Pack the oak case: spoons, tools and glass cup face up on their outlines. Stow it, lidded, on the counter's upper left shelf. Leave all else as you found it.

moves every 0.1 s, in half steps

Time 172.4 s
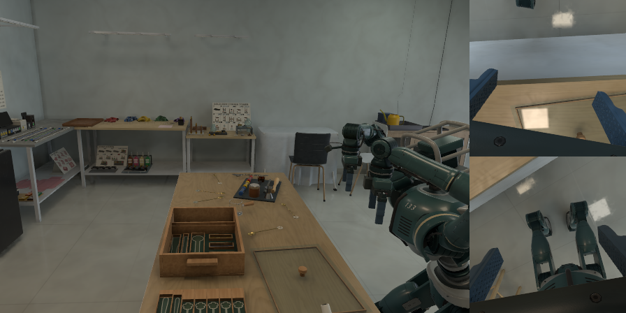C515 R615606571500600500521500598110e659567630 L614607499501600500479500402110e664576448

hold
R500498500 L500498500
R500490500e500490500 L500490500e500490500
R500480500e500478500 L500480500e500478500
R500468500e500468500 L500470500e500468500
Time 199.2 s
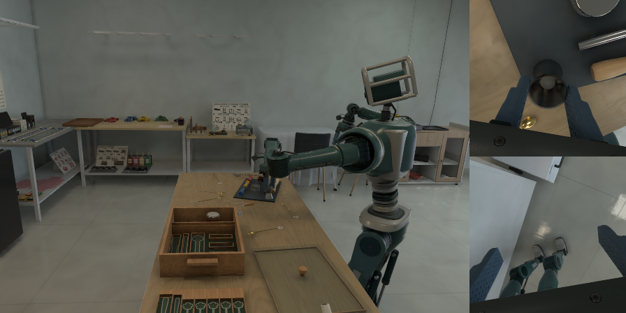C515 R658601737476597506578515561110e741569719 L546636632500600500569500572040e545583557

L500470500
L497446495500498500500
L493426486
L480418463500496500500
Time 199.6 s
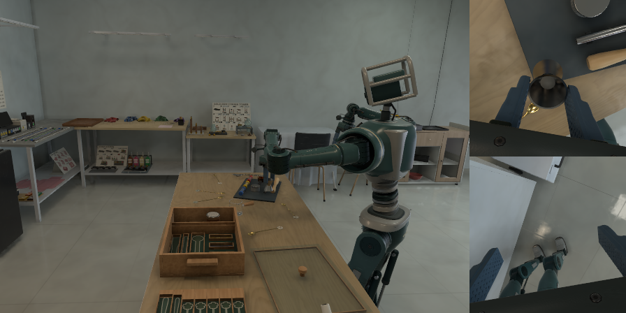C515 R658601737476597506578515561110e741569719 L545623630500600500568500573040e544579556

L467424440500494500500
L455446422499492498500
L447470410499490498500
L443490403500488500500
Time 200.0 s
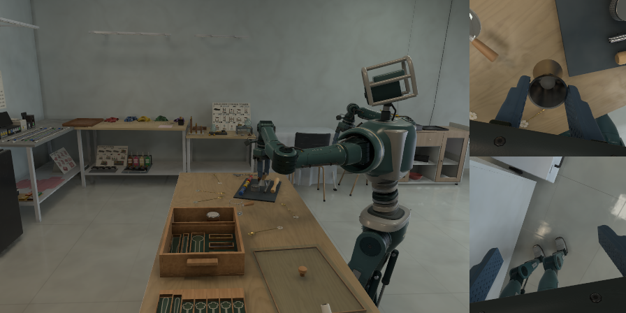C515 R658601737476597506578515561110e741569719 L535613613500600500563500577040e547575543

L444498401500490500500e533486423
L445500402498490501500
L444498405498490501500
L445500402500488500500
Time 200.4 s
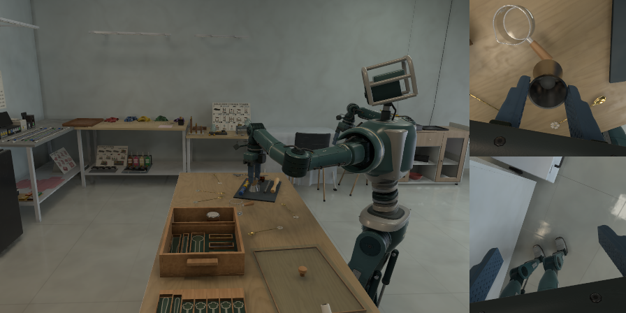C515 R658601737476597506578515561110e741569719 L523613593500600500557500582040e555572528

L444500401500488500500
L444500401500488500500
L443500403498490501500
L443500403498490501500
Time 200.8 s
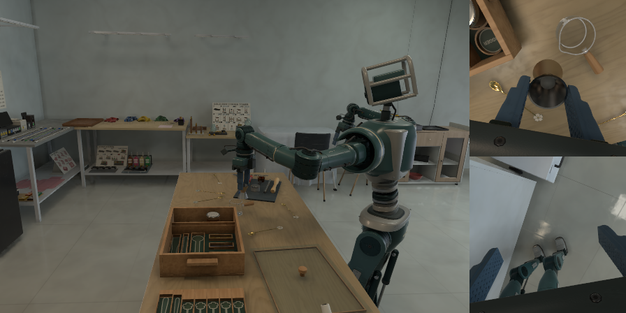C515 R658601737476597506578515561110e741569719 L511613572500600500550500586040e561571519

L444500405498490501500
L450498411500490500500
L455498422500492500500
L468500444498494501500
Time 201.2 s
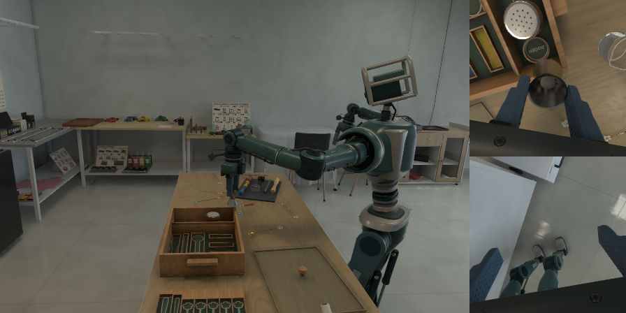C515 R658601737476597506578515561110e741569719 L501613554501600500545499589040e564571515

L480500466498496501500
L490500485
hold
hold
hold
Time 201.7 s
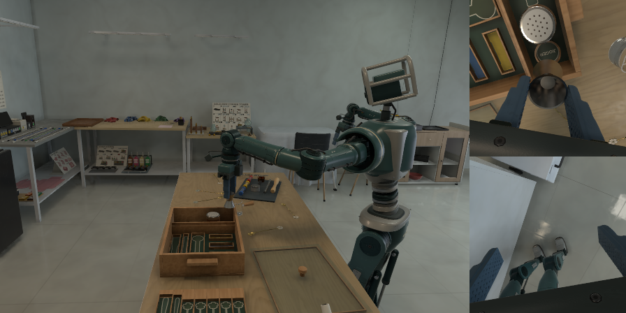C515 R658601737476597506578515561110e741569719 L499613551500600500544500590040e564571515

L497510502501500502500
L494522502
L493540500
L493554500
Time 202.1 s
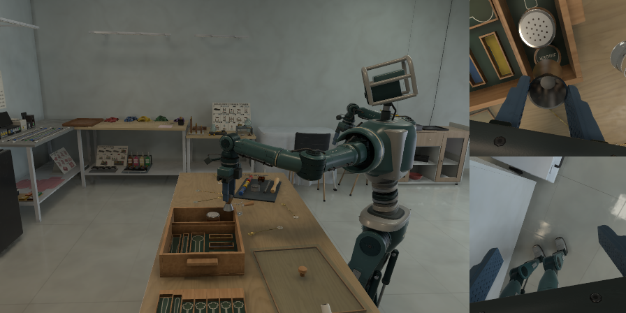C515 R658601737476597506578515561110e741569719 L498618551500600500544500590040e564571515

L496562501
L498562501
L500548500
L500532500
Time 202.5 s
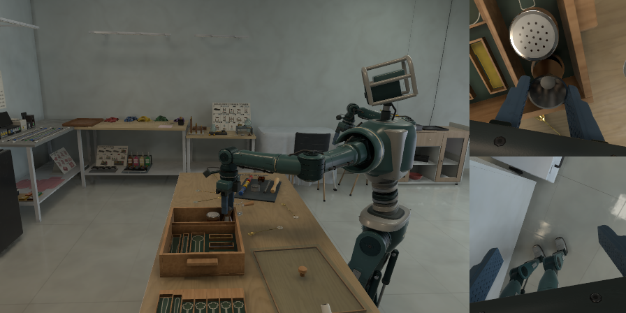C515 R658601737476597506578515561110e741569719 L498630552500600500544500590040e564572516

L500516500
hold
hold
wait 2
L500506500
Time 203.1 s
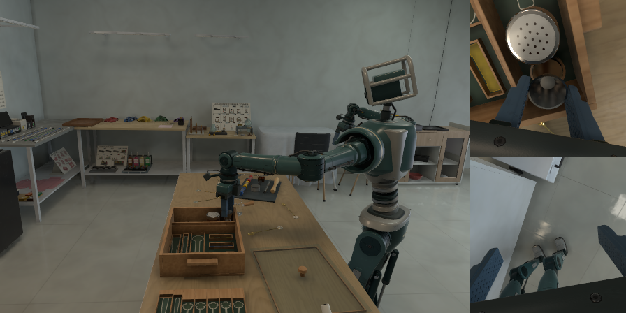C515 R658601737476597506578515561110e741569719 L498632552500600500544500590040e564572516

L500512500
L500516500
L500516500500500500510
L500510500500500500506
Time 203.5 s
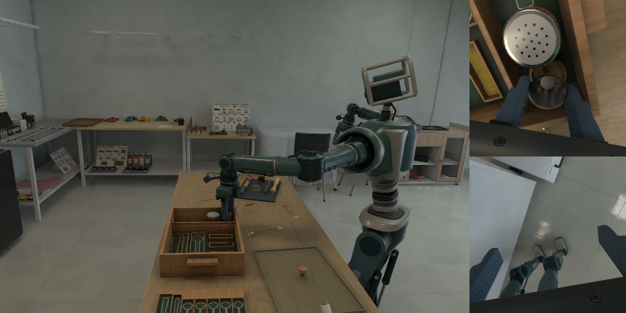C515 R658601737476597506578515561110e741569719 L498635552500600500544500590042e564572516

hold
hold
L500498500
L500488500
L501470502
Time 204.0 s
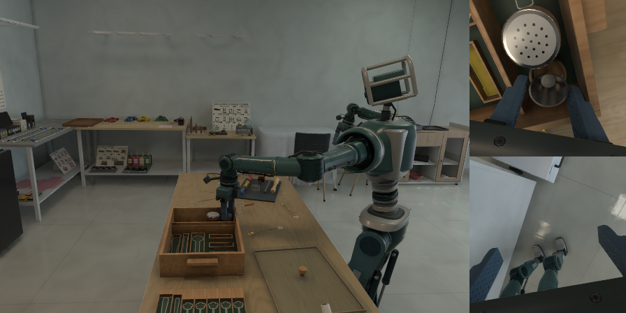C515 R658601737476597506578515561110e741569719 L498635552500600500544500590046e564572516

L503444508500502500500
L503424519500508500508
L508430552501520502500
L513450585501532502500
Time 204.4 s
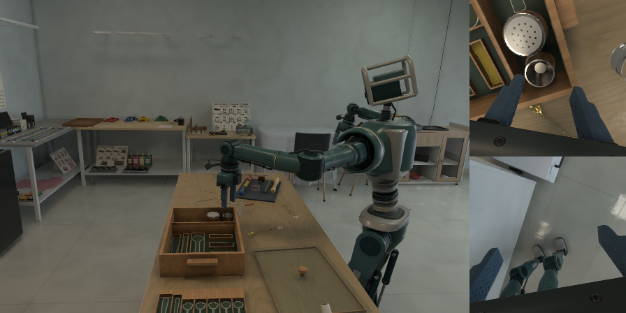C515 R658601737476597506578515561110e741569719 L499621557499600501550500587054e563572517

L518474606501542502500e467502537
L518490613501544502500e465502545
L517500616501546502500e462506552
L520502617501546502500e461508557
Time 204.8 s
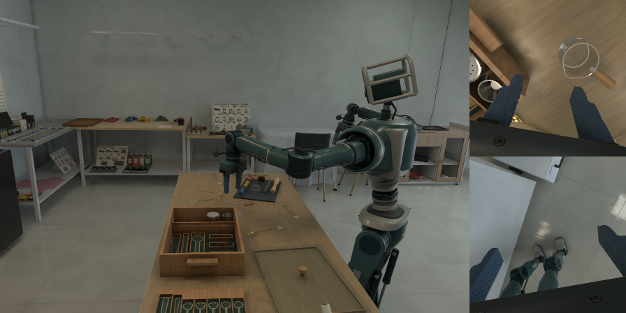C515 R658601737476597506578515561110e741568718 L502618580498600502574500567054e556573526

L520500617501546502500
L520498617503544501500
L519500615503544501500
L519500615503546501500
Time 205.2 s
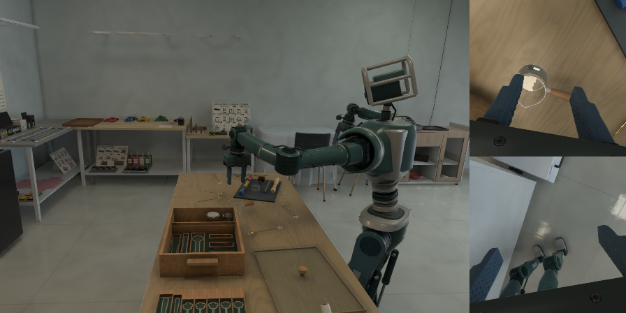C515 R658601737476597506578515561110e741569719 L506618604498600503592500540054e548574540

L519500615503546501500
L519500615503544501500
L520500617503544501500
L518500613503544501500
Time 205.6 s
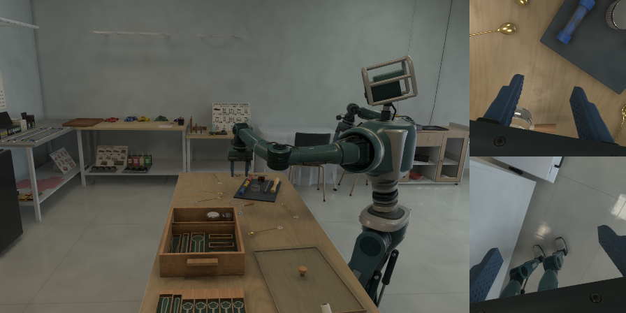C515 R658601737476597506578515561110e741569719 L510618628500600505600500507054e543575559

L518500606503542501500
L517500594503538501500
L512500569503526501500
L507500543501516502500
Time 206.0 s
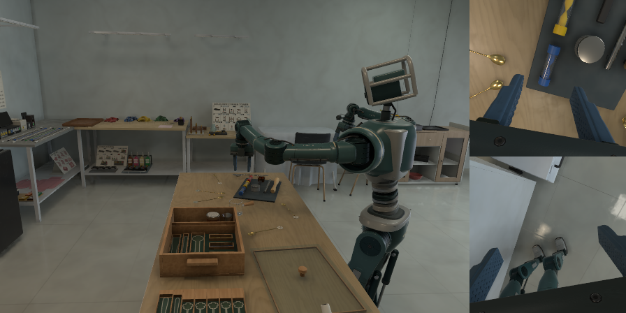C515 R658601737476597506578515561110e741569719 L514618648502600507598500481054e543575576

L502500518500508500500
hold
hold
hold
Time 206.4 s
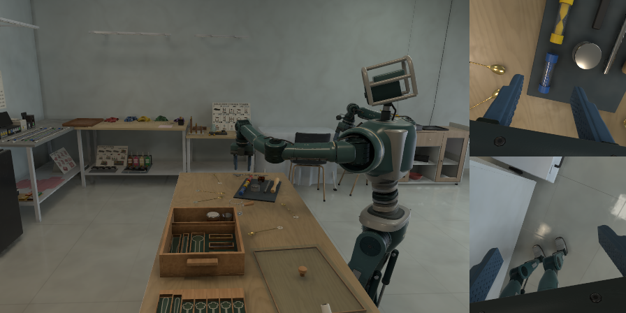C515 R658601737476597506578515561110e741569719 L514618650502600507597500477054e543575579

hold
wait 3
L500512493498500501478
L503526486494500502500
L503548479492502503500
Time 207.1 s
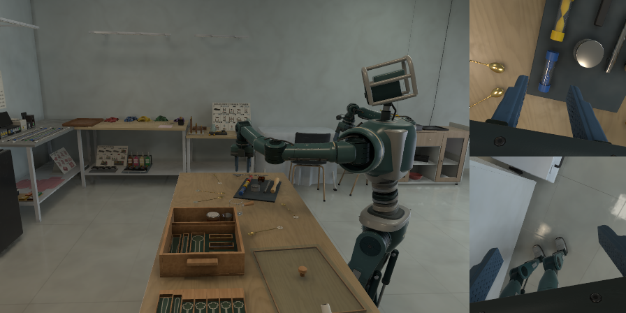C515 R658601737476597506578515561110e741569719 L514620649501600505597500477040e543576578

L502564477491502504500
L501578483
L500578493497500499500
L501568497
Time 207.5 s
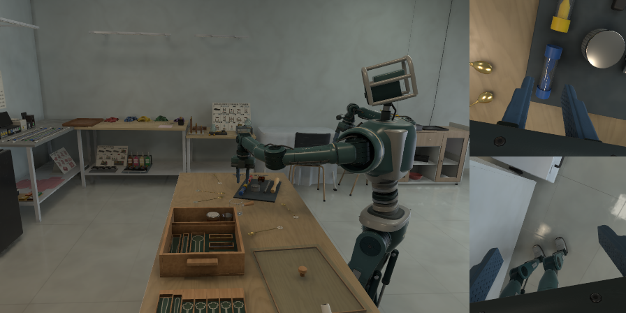C515 R658601737476597506578515561110e741569719 L515635645500600500597500476032e544582576

L500554500
L498538501
L500526500
L501512502
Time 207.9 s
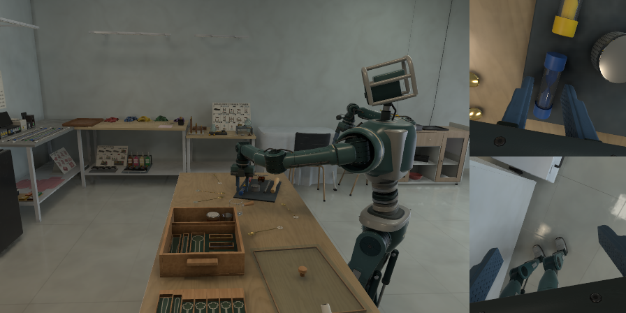C515 R658601737476597506578515561110e741569719 L514644645500600500597500476032e544585576

hold
L500500500
L500500500500500500480
hold
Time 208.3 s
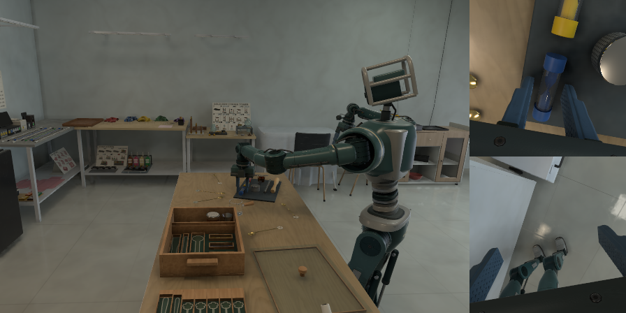C515 R658601737476597506578515561110e741569719 L515645645500600500597500476030e544586576

L500500500
hold
hold
hold
L500500500500500500494
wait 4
L500486500
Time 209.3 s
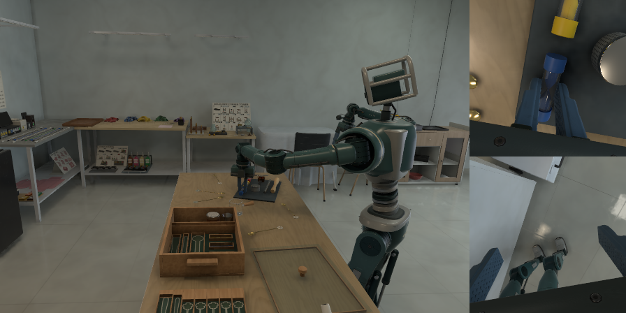C515 R658601737476597506578515561110e741569719 L515645645500600500597500476016e544586576

L500470500
L499440496500498500500
L498420487500494500500
L495412460500484500500
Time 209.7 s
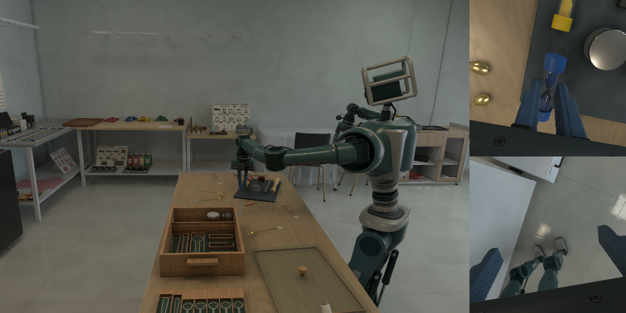C515 R658601737476597506578515561110e741569719 L514634644500600500598500478016e544581575

L491424432500472500500
L486450406500462500500
L483476391499456498500
L483492384499454498500e514490402
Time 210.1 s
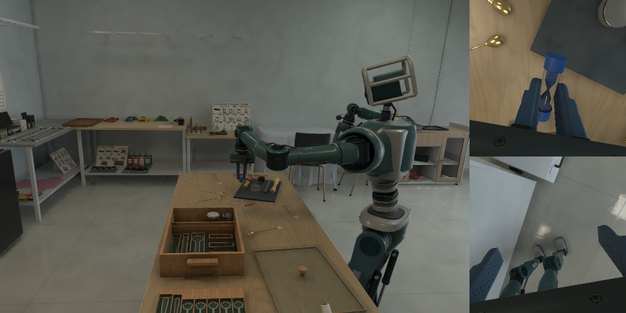C515 R658601737476597506578515561110e741569719 L512622627500600500600500503016e544577559

L483498384499452498500e521490402
L483502384500452500500
L484502386500454500500
L481500385500454500500
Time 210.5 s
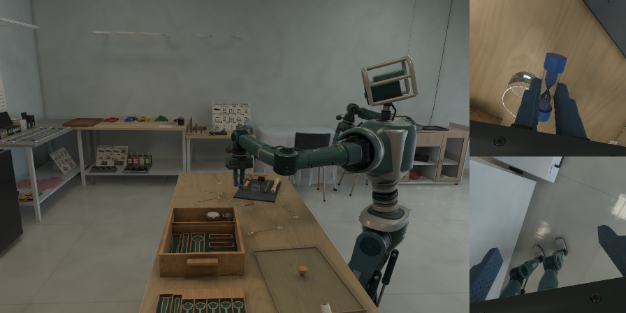C515 R658601737476597506578515561110e741569719 L508622602500600500593500537016e549575539

L481500385499452498500
L483500384499452498500
L484500386500454500500
L482500387500454500500
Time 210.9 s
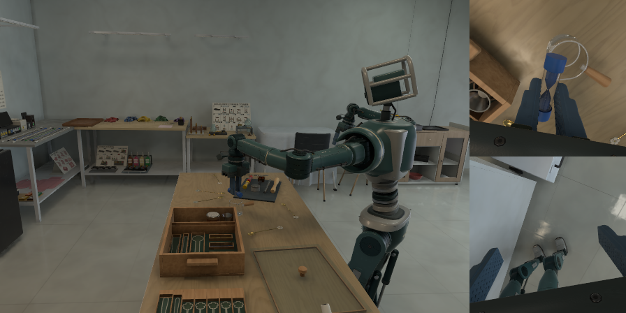C515 R658601737476597506578515561110e741569719 L505622578500600500575500566016e557573524

L482500387500454500500
L483500384500452500500
L483500384500452500500
L483500384498452501500
